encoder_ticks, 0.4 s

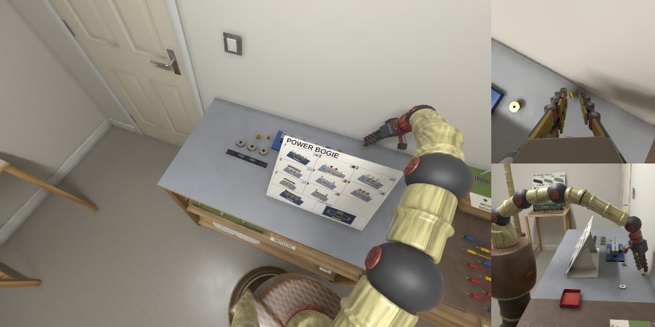R joints -9 61 11 45 16 50 -52, 889 190 58, 19 24 -95, 78 -62 0, 26. Torso joints 252. Base. Camera 31 239 886, 36 34 -87, 68 -73 0
1951,2740,2177,2563,2232,2617,1454,26,252,0,0,2048

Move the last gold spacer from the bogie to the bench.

1926,2764,2157,2537,2134,2650,1474,23,252,0,0,2048
